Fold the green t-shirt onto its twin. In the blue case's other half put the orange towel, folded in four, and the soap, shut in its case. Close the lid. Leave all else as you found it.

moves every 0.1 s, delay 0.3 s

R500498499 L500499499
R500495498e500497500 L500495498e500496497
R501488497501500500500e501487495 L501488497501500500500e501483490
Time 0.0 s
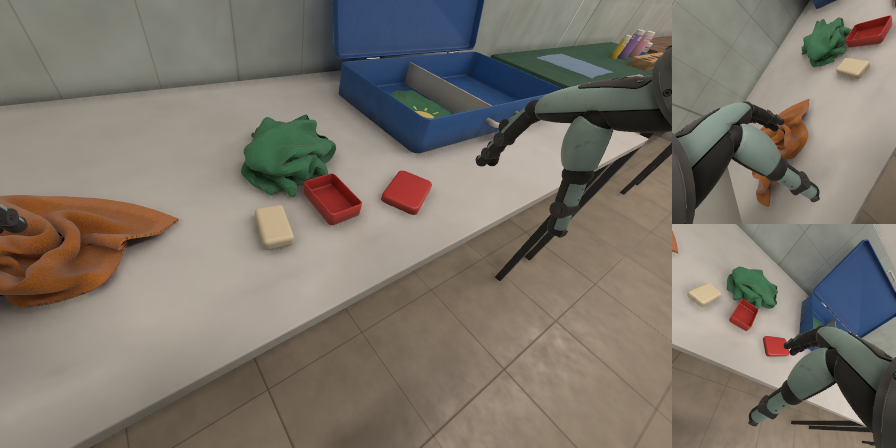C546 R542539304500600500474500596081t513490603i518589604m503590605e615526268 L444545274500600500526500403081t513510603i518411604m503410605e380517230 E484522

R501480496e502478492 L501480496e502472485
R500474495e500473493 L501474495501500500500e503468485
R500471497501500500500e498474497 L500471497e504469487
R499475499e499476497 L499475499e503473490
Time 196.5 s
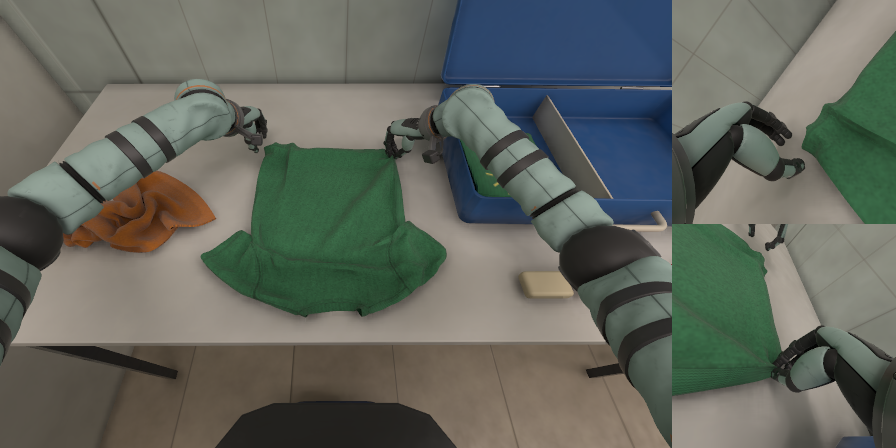C557 R528618375496599510429490569000t514537603i518548605m503543603e578582289 L450612381502599513480514403030t512482604i518439605m503440605e402568291 E500544

hold
L500498499
L501498498t500502500i500498500m500498500
L504496493500502500500
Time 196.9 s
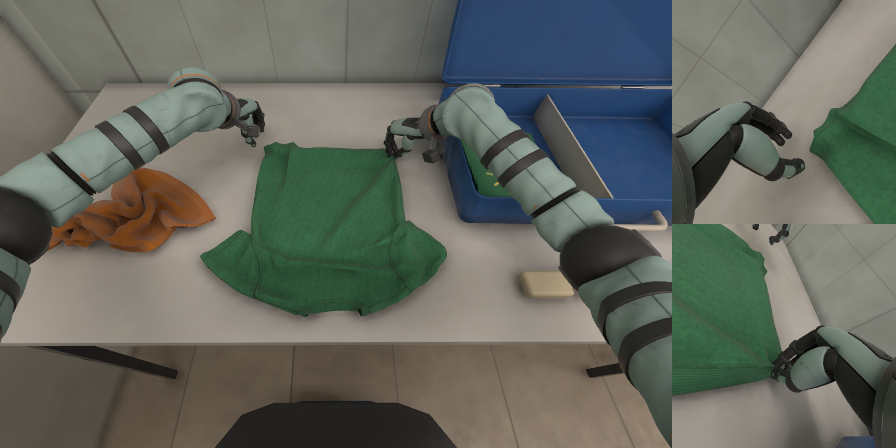C557 R528618375496599510429490569000t514537603i518548605m503543603e578582289 L450610381503599513480513403030t512482604i518439605m503440605e402567291 E500544

L508493487499505500500
L511492483498506501500
L513491480498507501500
L516490477497508501500
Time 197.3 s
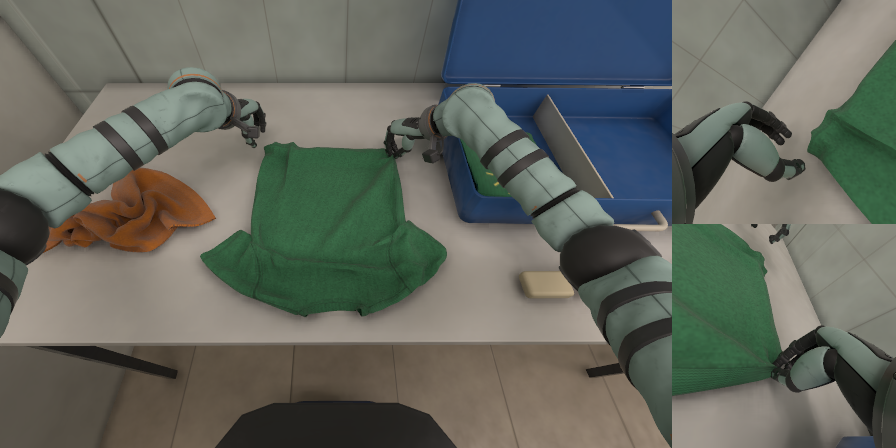C557 R528618375496599510429490569000t514537603i518548605m503543603e578582289 L452608378503599513477513404033t512483604i518438605m503438605e400567290 E500544

L517490476497509501500
L520490475497510501500
L521490474497510501500
L522490473497510501500
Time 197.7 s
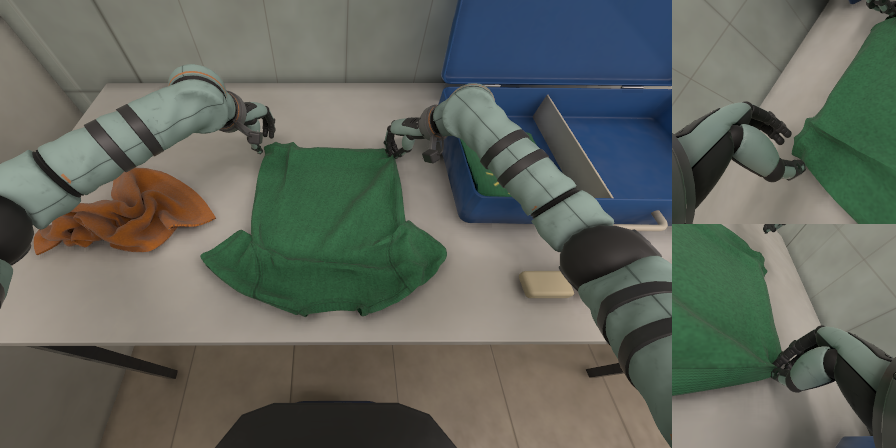C557 R528618375496599510429490569000t514537603i518548605m503543603e578582289 L460604367502600508463508407034t512484604i518438605m503438605e398565289 E500544

L523491472497511501500
L524491473497511501500
L524492473497511501500
L524493474497511501500
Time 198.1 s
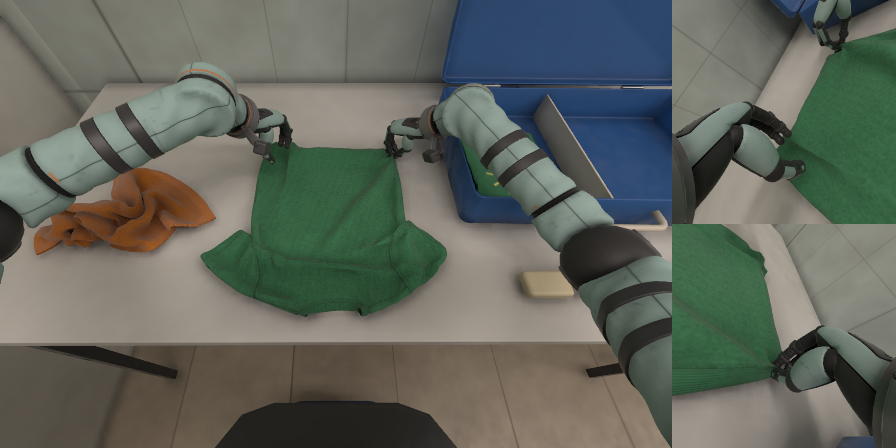C557 R528618375496599510429490569000t514537603i518548605m503543603e578582289 L469601357501600504451505413034t512484604i518438605m503438605e397564289 E500544

L524493476498511501500
L524495477499510500500
L524497478499510500500
L525498480499510500500
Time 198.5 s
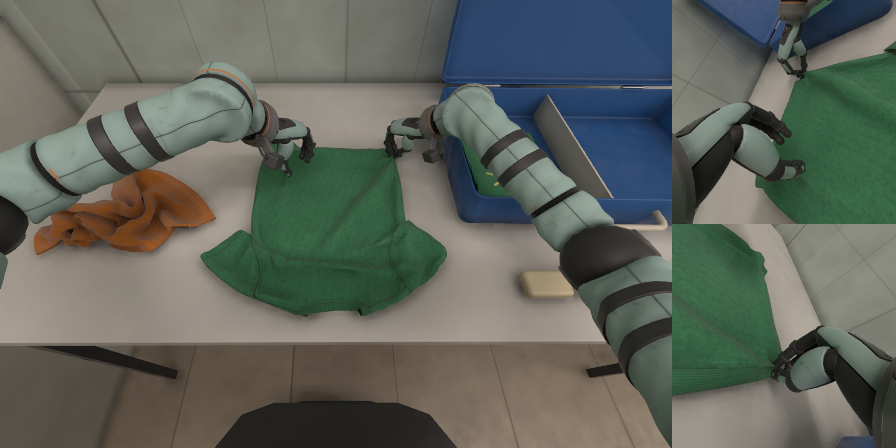C557 R528618375496599510429490569000t514537603i518548605m503543603e578582289 L479599346500600501437501423034t512484604i518438605m503438605e400562291 E500544

L527500481500510500500
L529502481500510500500
L531503480500511499500
L533504480500511499500
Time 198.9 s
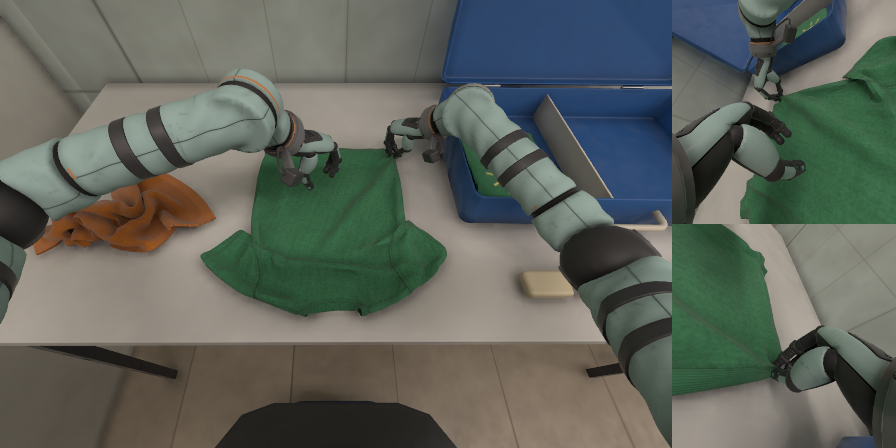C557 R528618375496599510429490569000t514537603i518548605m503543603e578582290 L491599337500600500425500433034t512484604i518438605m503438605e405563294 E500544

L535504480500511499500
L536505480500512499500
L536506481500512499500
L535507481500511499500
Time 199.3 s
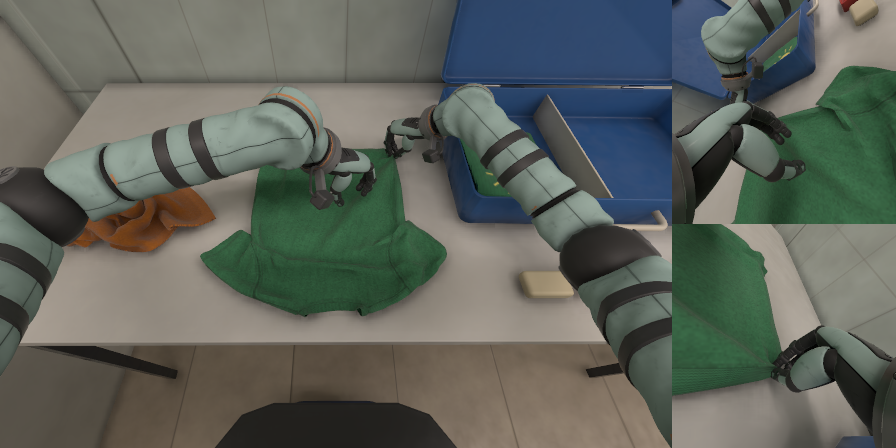C557 R528618375496599510429490569000t514537603i518548605m503543603e578582289 L506601329500600500415500447034t512484604i518438605m503438605e415566297 E500544

L535507482501510499500
L534506483501510499500
L531506484500510499500
L527506486500509499500
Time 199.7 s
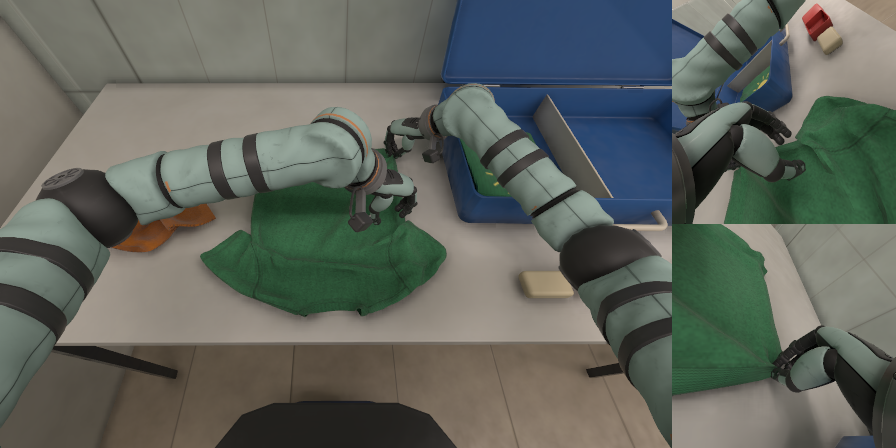C557 R528618375496599510429490569000t514537603i518548605m503543603e578582289 L524605320501600501407501464034t512484604i518438605m503438605e428569299 E500544

L525505488501507498500
L521504490501506498500
L517503491500505499500
L511502493500504500500
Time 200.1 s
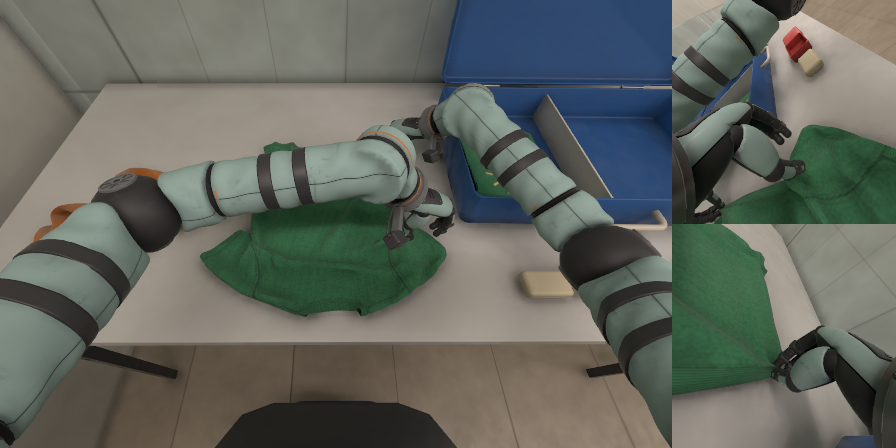C557 R528618375496599510429490569000t514537603i518548605m503543603e578582289 L535608315503600501403503476034t512484604i518438605m503438605e439571298 E500544

L506501495
L503499498
L500498499
hold
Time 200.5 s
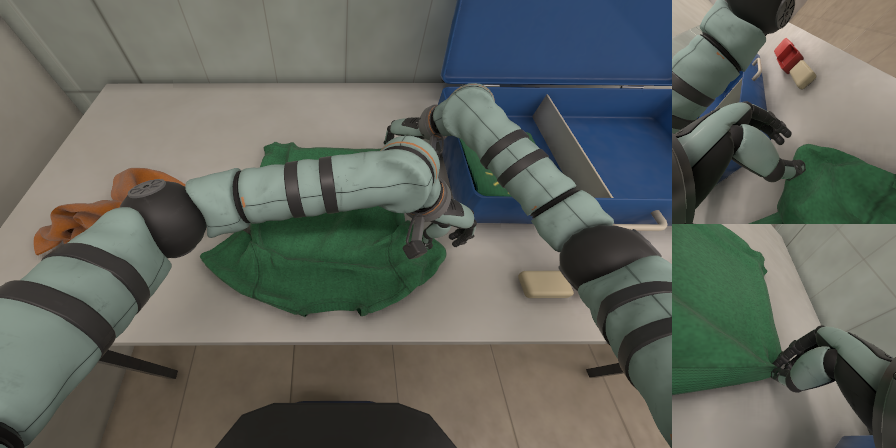C557 R528618375496599510429490569000t514537603i518548605m503543603e578582290 L541610312503600500402503481034t512484604i518438605m503438605e444572298 E500544

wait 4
L498498499
hold
hold
hold
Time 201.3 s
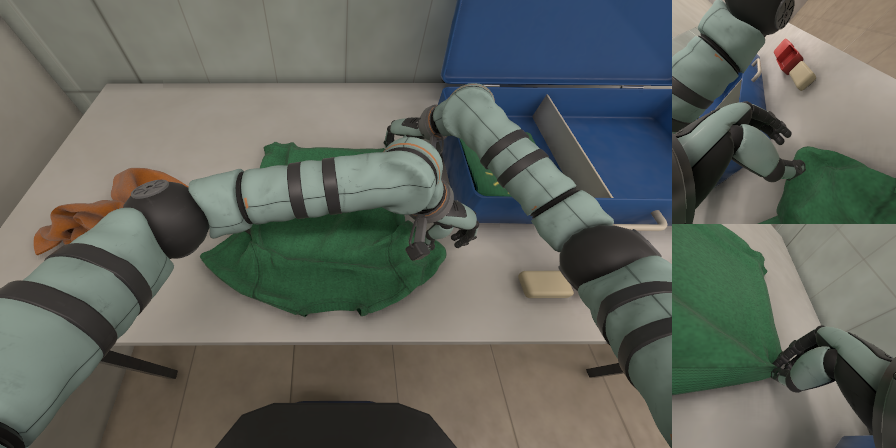C557 R528618375496599510429490569000t514537603i518548605m503543603e578582290 L541610312503600500402503481034t512484604i518438605m503438605e444572298 E500544

L501504500
L504510501
L504512501
L503513501
L501513500
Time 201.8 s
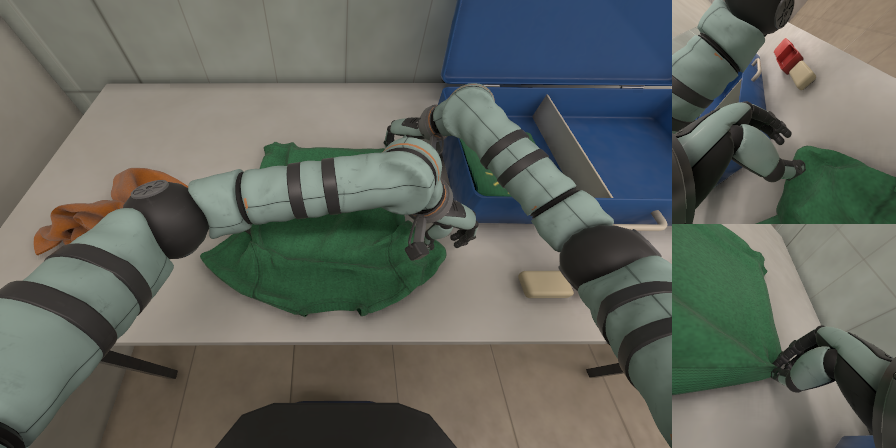C557 R528618375496599510429490569000t514537603i518548605m503543603e578582290 L541611313503600500402503481034t512484604i518438605m503438605e445573297 E500544

L500512499
L499510499
L499507499
L499503499
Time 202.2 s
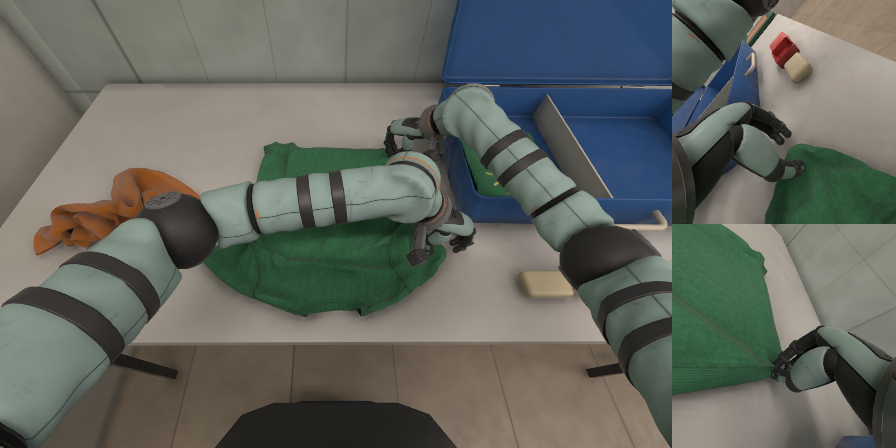C557 R528618375496599510429490569000t514537603i518548605m503543603e578582289 L543618313503600500402503481034t512484604i518438605m503438605e447577295 E500544

hold
Lt501500501
hold
Lt501499501i500501500m500501500
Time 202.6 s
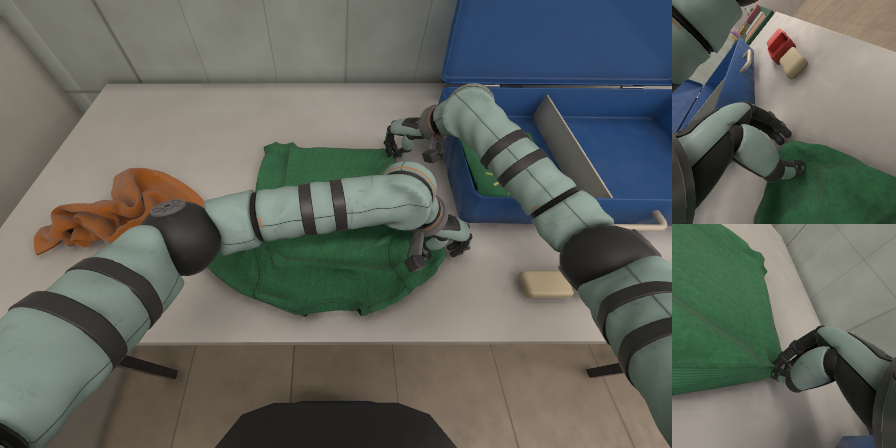C557 R528618375496599510429490569000t514537603i518548605m503543603e578582290 L543620314503600500402503481034t512484604i518438605m503438605e447578295 E500544

Lt501498500
Lt501493499i500505500m500502500
Lt500499500i500501500m501500500
Lt501493499i500504499m500502499
Lt500501500i500499500m500501500
Lt500498500i500502500m500501500
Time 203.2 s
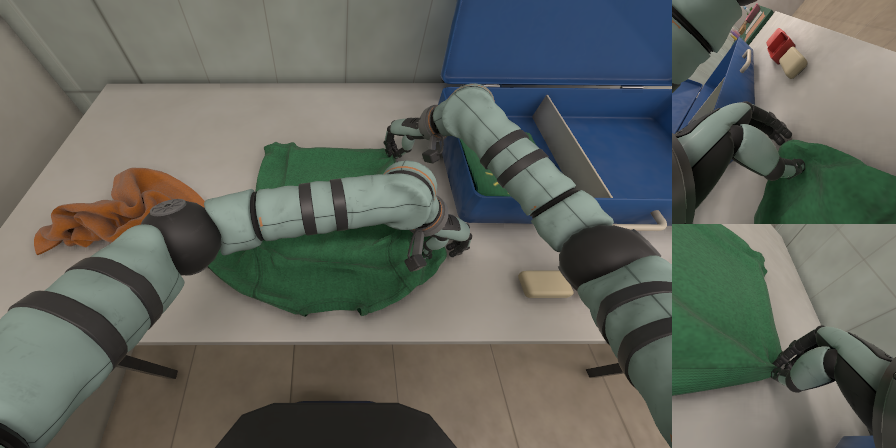C557 R528618375496599510429490569000t514537603i518548605m503543603e578582290 L543620314503600500402503481027t513480604i518441605m503439605e447578295 E500544

Lt501493499i500505499m500502500
Lt501487497i499510498m500504499
Lt501485497i499510498m500505499
Lt501489497i500508498m500505499
hold
Lt500497500i500503500m500503500
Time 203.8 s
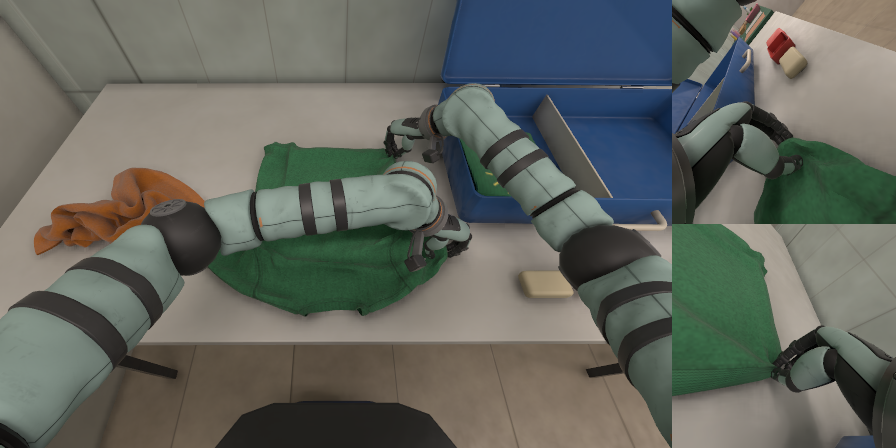C557 R528618375496599510429490569000t514537603i518548605m503543603e578582290 L543621313503600500402503481015t513473603i517447604m503442604e447578295 E500544

Lt500496499i500503499m500503499
Lt500495499i500504499m500503500
Lt500494498i500505498m500504499
Li500505499m500503500
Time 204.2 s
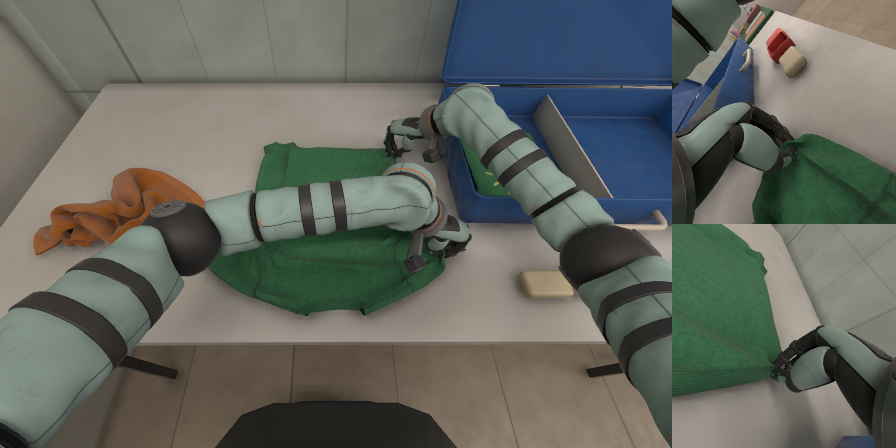C557 R528618375496599510429490569000t514537603i518548605m503543603e578582290 L543621313503600500402503481004t514466601i517452603m503447604e447578295 E500544

Lt500494498i499506499m500503500
hold
Lt500493498i499507498m500503500
Lt501492497
Li500508497
